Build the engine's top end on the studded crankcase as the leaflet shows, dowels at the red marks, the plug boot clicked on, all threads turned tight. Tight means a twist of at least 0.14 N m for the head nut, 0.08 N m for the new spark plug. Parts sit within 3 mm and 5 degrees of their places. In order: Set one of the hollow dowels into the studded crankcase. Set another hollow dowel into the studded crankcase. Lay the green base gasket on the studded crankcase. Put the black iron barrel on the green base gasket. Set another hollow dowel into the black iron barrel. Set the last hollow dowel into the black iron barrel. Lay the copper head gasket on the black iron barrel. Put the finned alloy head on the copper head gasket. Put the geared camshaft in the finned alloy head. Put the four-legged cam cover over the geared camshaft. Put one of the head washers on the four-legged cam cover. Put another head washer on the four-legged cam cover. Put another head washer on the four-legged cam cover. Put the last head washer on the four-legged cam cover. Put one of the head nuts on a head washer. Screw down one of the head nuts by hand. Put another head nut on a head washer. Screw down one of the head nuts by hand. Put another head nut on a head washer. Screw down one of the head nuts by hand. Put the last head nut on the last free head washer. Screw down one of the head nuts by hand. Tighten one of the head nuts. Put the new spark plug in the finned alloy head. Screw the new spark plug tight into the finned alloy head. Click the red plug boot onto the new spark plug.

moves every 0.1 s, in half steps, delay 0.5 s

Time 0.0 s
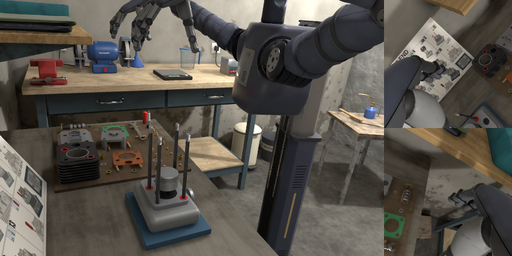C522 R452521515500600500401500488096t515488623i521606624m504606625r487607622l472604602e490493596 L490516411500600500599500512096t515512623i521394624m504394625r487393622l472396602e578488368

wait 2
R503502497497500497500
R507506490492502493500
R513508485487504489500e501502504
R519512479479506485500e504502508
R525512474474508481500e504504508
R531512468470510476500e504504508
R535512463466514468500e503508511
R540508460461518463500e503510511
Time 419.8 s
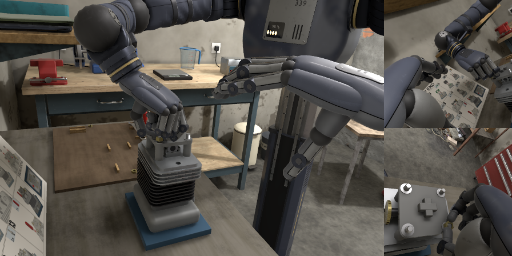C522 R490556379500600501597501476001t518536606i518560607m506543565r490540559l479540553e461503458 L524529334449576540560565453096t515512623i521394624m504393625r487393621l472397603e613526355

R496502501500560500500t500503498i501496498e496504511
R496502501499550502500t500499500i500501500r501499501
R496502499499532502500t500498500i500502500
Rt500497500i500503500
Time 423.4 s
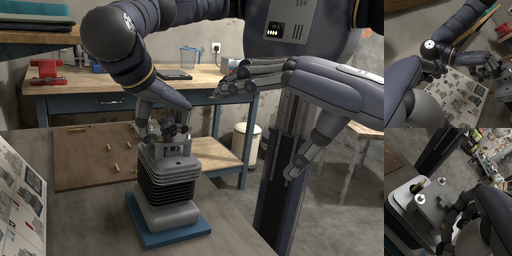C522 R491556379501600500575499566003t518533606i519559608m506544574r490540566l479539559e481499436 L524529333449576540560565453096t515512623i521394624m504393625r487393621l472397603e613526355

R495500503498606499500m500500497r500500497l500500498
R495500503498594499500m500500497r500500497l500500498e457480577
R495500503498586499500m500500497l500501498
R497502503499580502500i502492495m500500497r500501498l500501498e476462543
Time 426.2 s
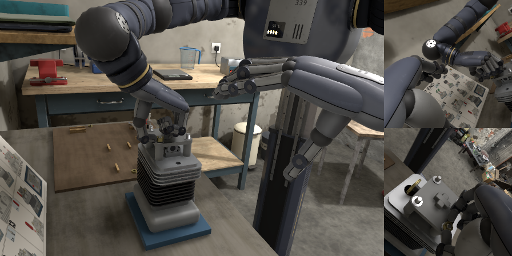C522 R491556379501600500579499561005t518533607i518561608m506543573r490540565l478539559e480500437 L524529333449576540560565453096t515512623i521394624m504393625r487393621l472397603e613525355

R493500502500606500500i501493497m500500497l501500498
R493502502500610500500t500507497m500500497r500500497l500500498e425512604
R495502503500610500500m500500497l500500498
R495502503498602499500t500506497m500500497r500501497l500500498e449492589
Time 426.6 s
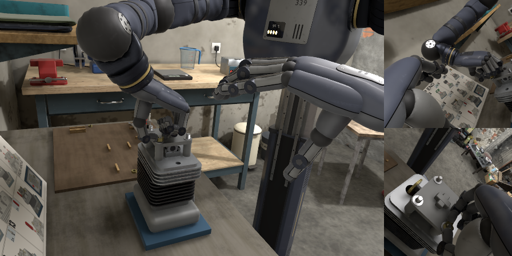C522 R491556378500600500585500553002t518535605i518560606m506544571r490540564l479539557e478501439 L524529333449576540560565453096t515512623i521394624m504393625r487393621l472397603e613526355

R495502503498592499500m500500497l500501498e461470565
R495502503500584500500r500501498
R497502503500578500500m500501498l500501499
R497502501498574499500e488480524
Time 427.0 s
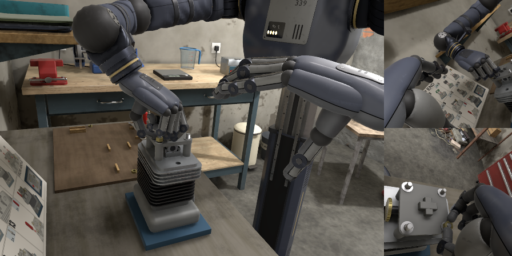C522 R490556378500600501598500480001t518536605i518560607m506544568r490540561l479539555e462504457 L524529333449576540560565453096t515512623i521394624m504393625r487393621l472397603e613526355

R497502501498564499500t500503499i501496499e495504515
R497500501500552500500t500501500i500500501m500499501
R498500499499534502500t500499500i500502500
R498502499499514502500t500497500i499503499
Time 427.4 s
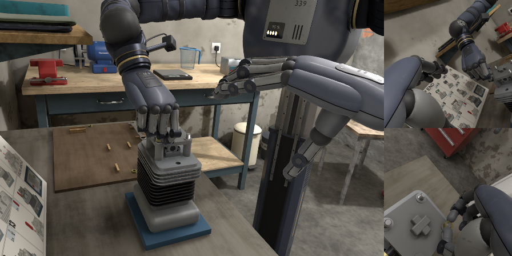C522 R490556379500600501567501426001t518536605i518560607m506544564r490540558l479540552e453499472 L524529334449576540560565453096t515512623i521394624m504393625r487393621l472397603e613526355

Rt500497500
hold
Rt500498500i500501500m500500503r500500502l500499502
Rt500498501i500501501m500500506r500499504l501498503
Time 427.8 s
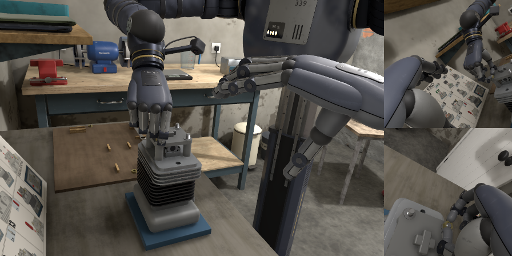C522 R489556379501600500518500402001t518536605i518560608m506544563r490541557l478541552e452497475 L524529334449576540560565453096t515512623i521394624m504393625r487393621l472397603e613526355

Rm500500506l500499505
Rm500500506r500500506
Rt500499500m500500504r500501504l500500502
Rm500500503r500501503l501500502
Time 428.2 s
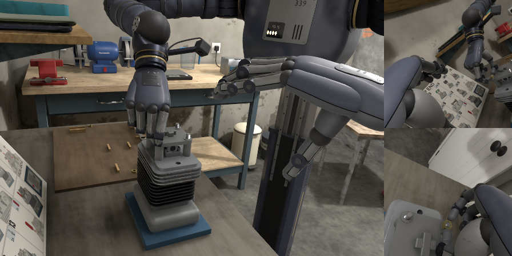C522 R489557379500600500512500401006t518533606i518563607m506543564r490541557l478541552e452498475 L523529333449576540560565453096t515512623i521394624m504393625r487393621l472397603e613526355

Rr500500502
R500498500500492500500i500499500l500500502
R500500500500476500500
R500500500500458500500l500500501
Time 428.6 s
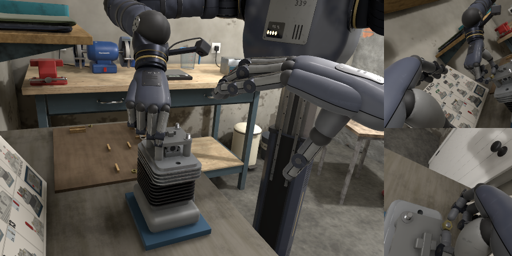C522 R489557379500600500512500401008t518531606i518564608m506543571r490540562l478539556e452498475 L524529334449576540560565453096t515512623i521394624m504393625r487393621l472397603e613526355

R500500500501442498500
R500500500501432498500
R500500500498424499500
R502500501498418499500
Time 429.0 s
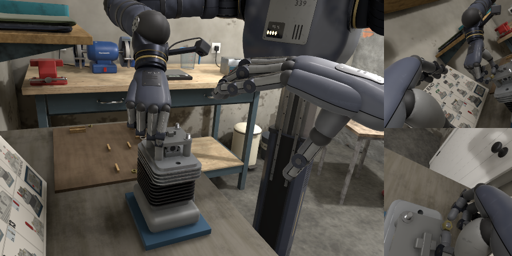C522 R489557379500600500515500401008t518530606i518564608m506543574r490540566l479539558e452497475 L524529333449576540560565453096t515512623i521394624m504393625r487393621l472397603e613526355

R503500499500412500500
R503500499500400500500
R503500499500392500500
R504498499500390500500
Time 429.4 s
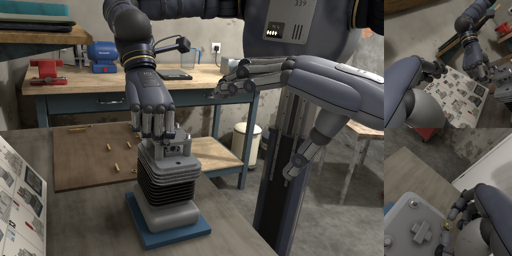C522 R489557379500600501552501415008t518530606i518563608m506543574r490540566l479539559e453499474 L524529334449576540560565453096t515512623i521394624m504393625r487393621l472397603e613526355

R504498499499392502500
R504500501499400502500e578476411
R503500503499414502500t499505500i500495500
R501498503499436502500
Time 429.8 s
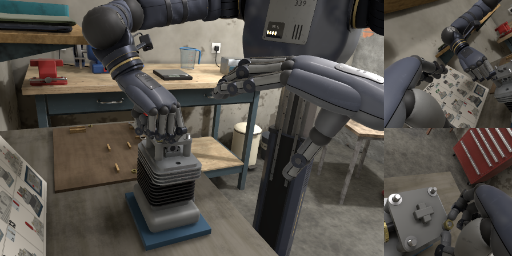C522 R489557379500600500594500465008t518530606i518564608m506543574r490540566l479539559e459504462 L524529334449576540560565453096t515512623i521394624m504393625r487393621l472397603e613526355

R497498501501466503500
R496500499501502503500t500500499i500500499
R496502499501536504500t501503498i501498498m500500498r500500498l500500498
R496500501501566504500t501505496i501494496m500500497r500500497l501500497e445512550
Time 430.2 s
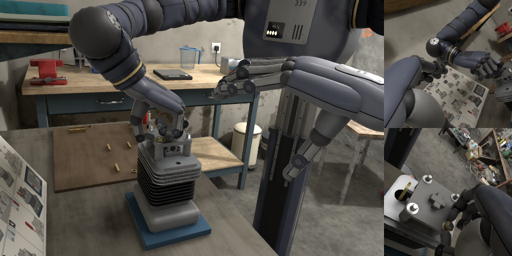C522 R490557379501600500590499543008t518530606i518563608m506543574r490540566l479539559e474502442 L524529333449576540560565453096t515512623i521394624m504393625r487393621l472397603e613526355

R496500501499588502500t501505497m500500497
R494500500500602500500t500505498m500500497r500500497l501501497e419514590
R493500502500608500500i501494497m500500497r500500497
R493500502500610500500t500506498i501492497m500500497l500500498
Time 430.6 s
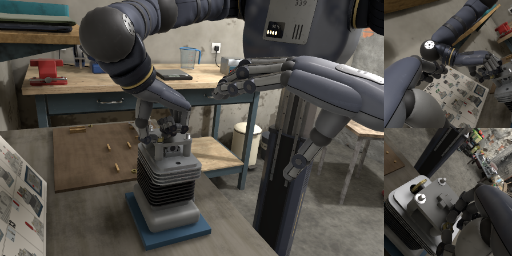C522 R491556379502600500575499567003t517533607i518559608m506543574r490540566l479539559e481500436 L524529333449576540560565453096t515512623i521394624m504393625r487393621l472397603e613526355

R495500503498608499500m500500497r500500497l500500498e442500597
R494500505498598499500i502491496m500500497l500500498
R494502505498588499500m500500497r499501497l500501498
R497502503500582500500m500500497l500501498
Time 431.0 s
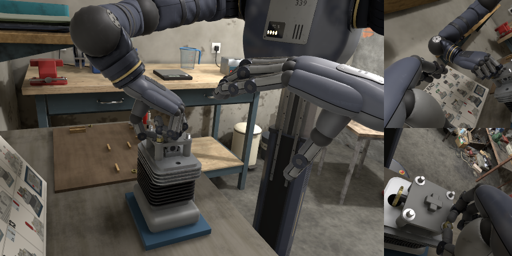C522 R490557378500600501600500510002t518535605i518559607m506543570r491540563l479539556e468503449 L524529333449576540560565453096t515512623i521394624m504393625r487393621l472397603e613526355

R497502503500578500500m500501498
R497502503498572499500t500504499i500494497e492496520
R499502504497558501500t500501500i500499500m500500501l500500501
R497502501499534502500t500499500i500501500r500500501
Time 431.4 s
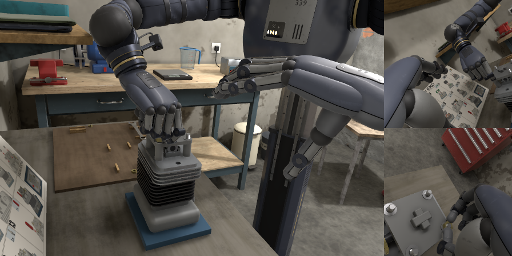C522 R490556378500600501578500437001t518535605i518559608m506543566r491540559l479540553e456503468 L524529333449576540560565453096t515512623i521394624m504393625r487393621l472397603e613526355

R498502499500500500500t500497500i500503500
R500502500500470500500t500496501i500503500
R499500502500444500500e502494494
R500498500500430500500t500499500i500502500m500500501l501499500
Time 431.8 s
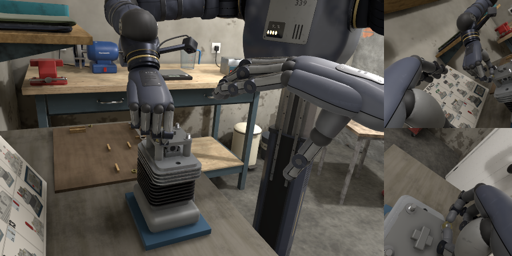C522 R490556379501600500530500405001t518535605i519559608m506544563r490541557l479541552e452500475 L524529333449576540560565453096t515512623i521394624m504393625r487393621l472397603e613526355

R501500498500424500500m500500503r500500502l500500501
R503502499500418500500l500500501e519516460
R501498498498412499500l500500501
R501498498498404499500e537508428
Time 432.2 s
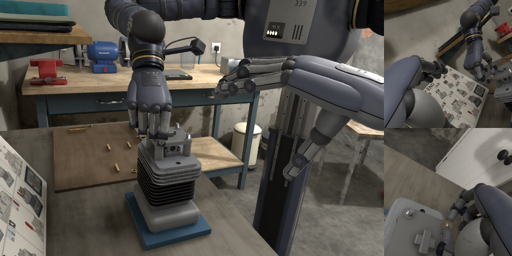C522 R489557379500600500522500402004t518534605i518561608m506544565r490541558l478541553e452500476 L524529334449576540560565453096t515512623i521394624m504393625r487393621l472397603e613526355

R503500499500394500500m500500501r500500501l500500501
R505500497500390500500t500499501m500500503r500500502l500500502
R504500499500390500500m500500504
R504500501499396502500r500500502l500500502e579476409
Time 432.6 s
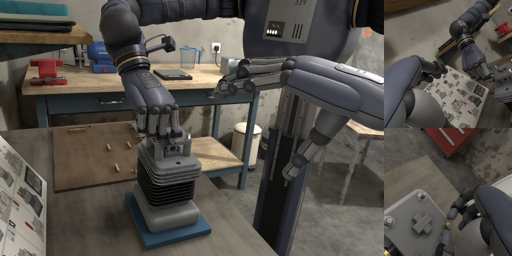C522 R489557379500600501573501432007t518532606i518564608m506544567r490540560l478541553e455502470 L524529334449576540560565453096t515512623i521394624m504393625r487393621l472397603e613525355

R504498501501408503500t500505500i500494499m500500504r500500504l501499504
R501498503501432503500
R499500502501460503500t500501500i500499500
R497500501501496503500t500501498i500500499m499500500
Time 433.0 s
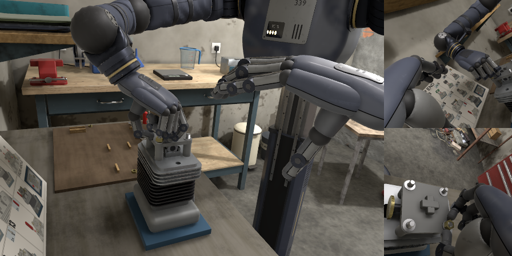C522 R490557379501600500600499502007t518532606i518564608m506543569r490540561l478540555e465503452 L523529334449576540560564453096t515512623i521394624m504393625r487393621l472397603e613526355

R497500501501528503500t500505497i500497498m500500497r500500497l500500498
R496502501499560502500t500505497l501500497
R496500501499586502500t500505498i501495498m500500497r500500497e425514571
R493500502499602502500t501506498m500500497r500500497l501501498
